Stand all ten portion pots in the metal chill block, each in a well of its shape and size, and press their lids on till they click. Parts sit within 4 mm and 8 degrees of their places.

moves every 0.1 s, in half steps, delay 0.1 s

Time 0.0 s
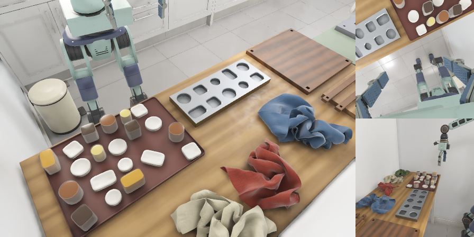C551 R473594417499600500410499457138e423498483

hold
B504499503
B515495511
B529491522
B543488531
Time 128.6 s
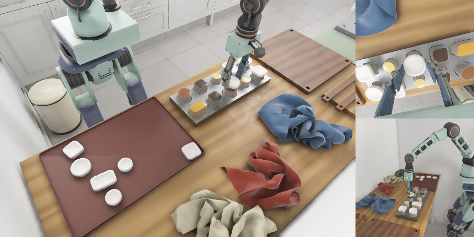C551 R555644409498600500421499439058e491527444

hold
hold
hold
R497508501
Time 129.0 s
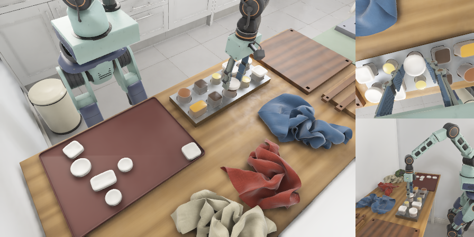C551 R555644409499600500421499439058e490527444

R497516501
R500520500
R500516500
R500510500
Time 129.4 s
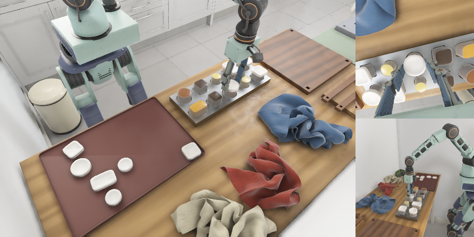C551 R555648409499600500421499439058e492528444

hold
hold
hold
R500500500500500500510
hold
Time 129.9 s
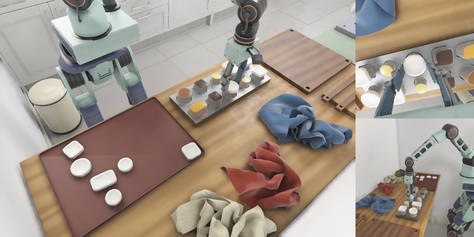C551 R555648409499600500421499439058e492528443

hold
hold
R500486500
R500464500
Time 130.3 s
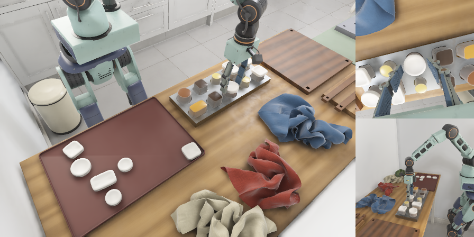C551 R555648409499600500421499439068e491528444

R482456487500502500500
R451468460499506502500
R427480439500512500500
R421490434500516500500
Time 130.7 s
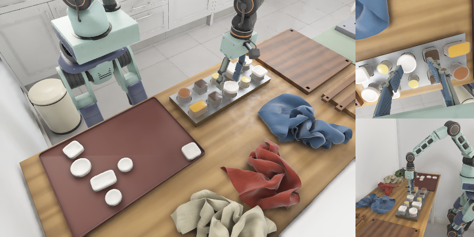C551 R545640402499600500418499442068e485521441

R419494433502518501500
R421498434502518501500
R418500432499518502500
R419500433499518502500
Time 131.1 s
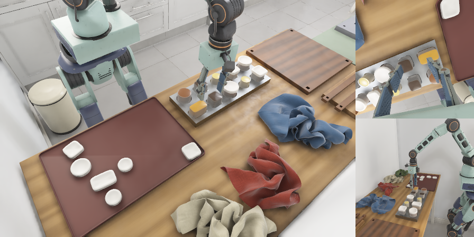C551 R525640385499600500410499456068e477516435

R421500434500518500500e478490478
R418500432500518500500
R419500435499518502500
R419500433499518502500
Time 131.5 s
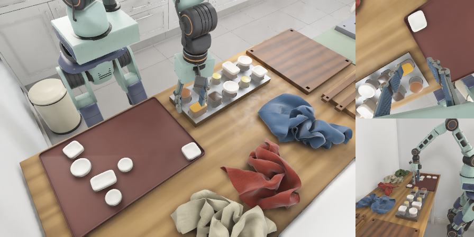C551 R507640371499600500405499469068e472515429

R420500431499518502500
R419500433500518500500
R419500435500518500500
R420500436499518502500
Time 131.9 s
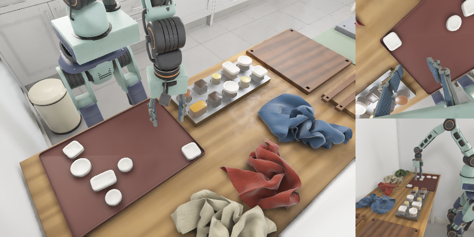C551 R490640356499600501402500482068e467515421

R419504433499518502500
R421510434500516500500
R421518434500518500500
R424528437500518500500e494528450
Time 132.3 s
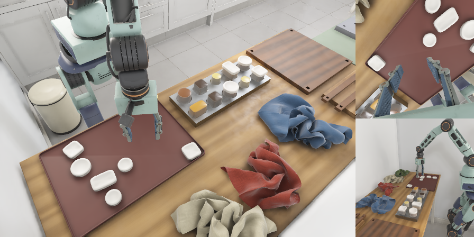C551 R474642343499600501400500494068e463518411

R436544448499516502500
R454562462497514501500
R473560478
R490538493
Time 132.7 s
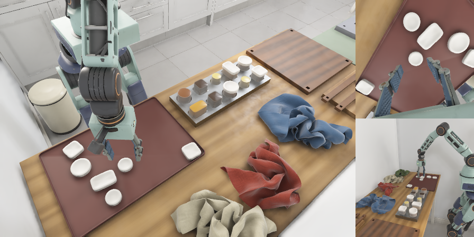C551 R464653334499600501400499503068e463526400

R500518500
hold
R500500500500502500500
hold
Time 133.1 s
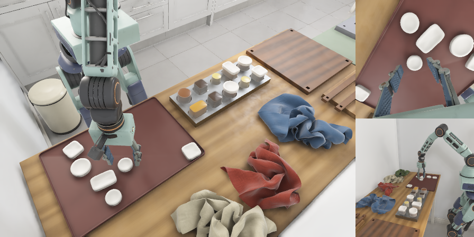C551 R464656334499600501400499504068e463527399

R500500500
R500502500500500500486
R500506500
R500508500
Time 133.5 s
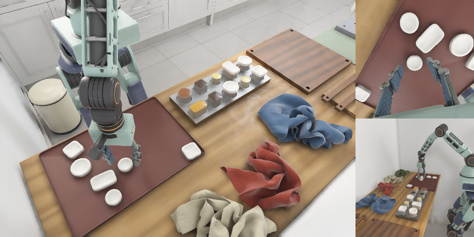C551 R464656334499600501400499504057e464527399

R500508500
R500512500
R500520500
R500520500
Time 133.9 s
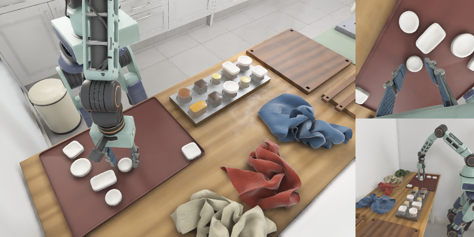C551 R464660334499600501400499504054e464529397

hold
R500502500
R500500500
hold
R500500500500500500460
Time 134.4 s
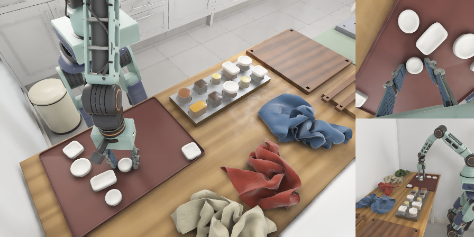C551 R464660334500600501400499504054e464529397

R500500500500500500460
R500500500500500500460
R500500500500500500490
R500500500500500500490
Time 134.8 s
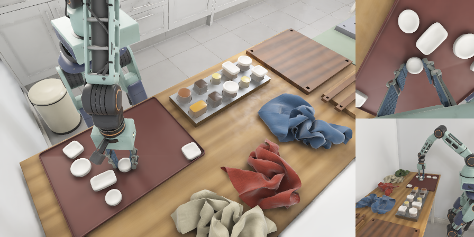C551 R464660334500600501400499504044e464529397

R500500500500500500490
R502486501
R503462504
R516438512500498500500
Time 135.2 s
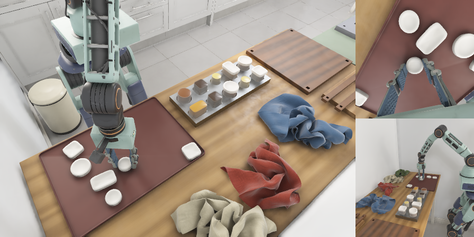C551 R464655335500600501400500504044e464527399

R536424527500496500500
R556428546500494500500
R570446557502490501500
R578466563502490501500
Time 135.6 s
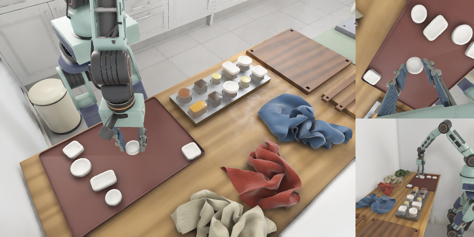C551 R477641345500600500400500498044e464518412

R585482567502490501500
R585490567500490500500
R584496569500490500500
R586498570502490501500
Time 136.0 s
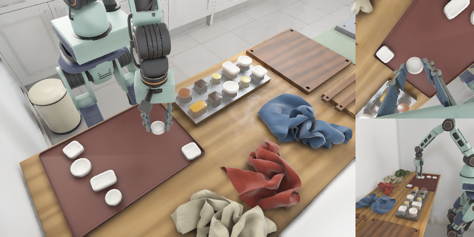C551 R493639358499600500400499492044e468515422

R586500570503490499500e529502541
R588500571501490498500
R586500570500490500500
R586500570500488500500
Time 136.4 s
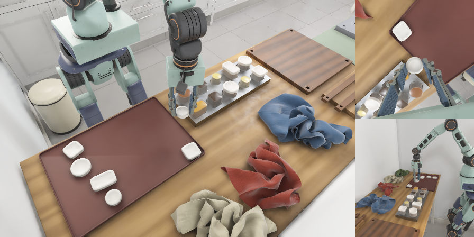C551 R515639376498600500401498483044e475515431

R585502567501490498500
R587500568501490498500
R586500570501490498500
R585500571500490500500
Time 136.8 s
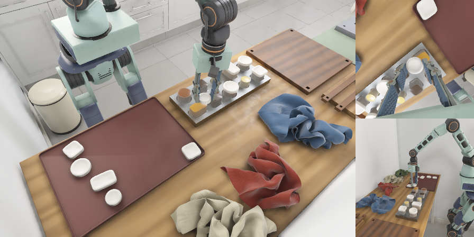C551 R532639389499600500403499476044e481518438

R584500569500490500500
R586502570501488498500
R586502570501488498500
R584502569501490498500
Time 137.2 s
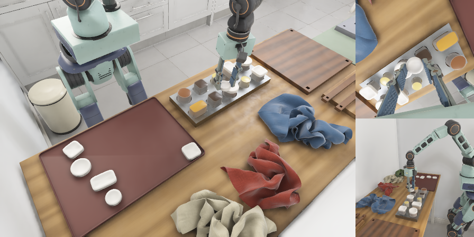C551 R550639404499600500405499468044e488524444

R584504569500490500500
R581508565500492500500e539544529
R573516559501492498500e538546526
R553520542
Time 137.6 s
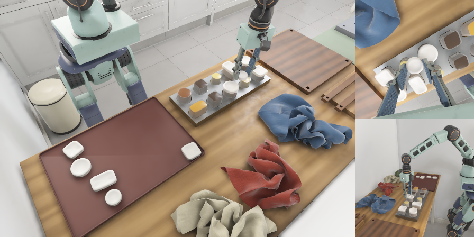C551 R568641418498600500408498462044e497533450

R522522518
R504516502
hold
hold
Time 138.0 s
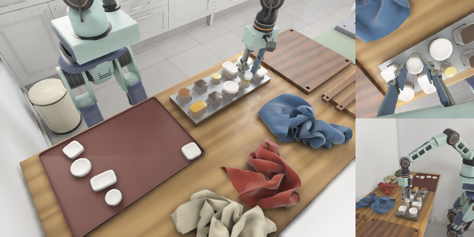C551 R571644420499600500408499461044e499536451

hold
R499506502
R499514502
R500518500
R500516500
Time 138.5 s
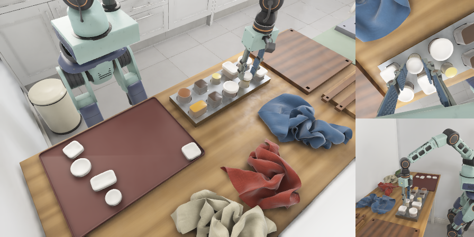C551 R571646421499600500408499461044e499537451

R500510500
hold
hold
R500500500
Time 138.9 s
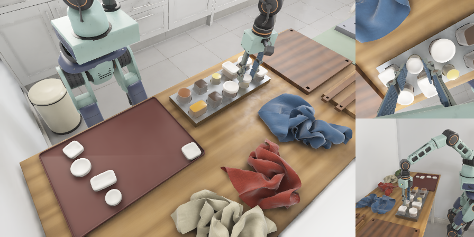C551 R571648421499600500408499461044e500538451

R500500500500500500511
hold
R500500500
hold
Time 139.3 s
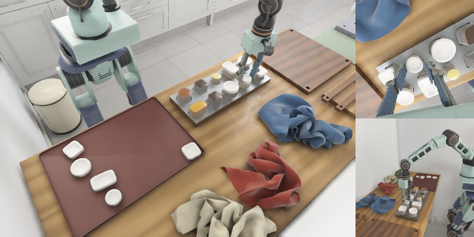C551 R571648421499600500408499461055e500538451

R500494500
R498474499
R495454493
R468458466
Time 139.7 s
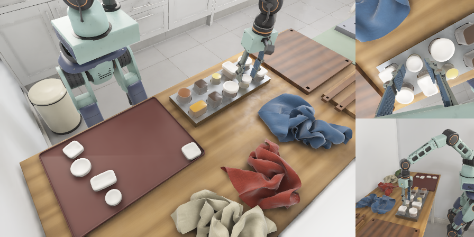C551 R571644420499600500408499461055e498535451

R439476438500502500500
R425488422500504500500
R424494424500506500500
R424498424499506502500
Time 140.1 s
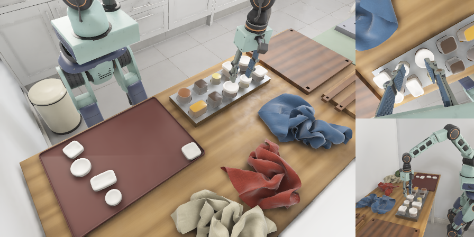C551 R558639407500600500407500463055e490526445

R423498421499506502500
R425498422
R423500421500504500500
R424500424500506500500
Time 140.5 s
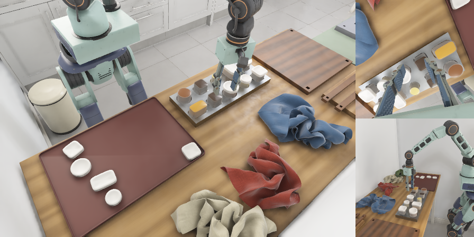C551 R541639390500600500406500467055e483521436

R426500425499506502500e479492470
R422500423499506502500e482494469
R422500423499506502500
R424498424500506500500
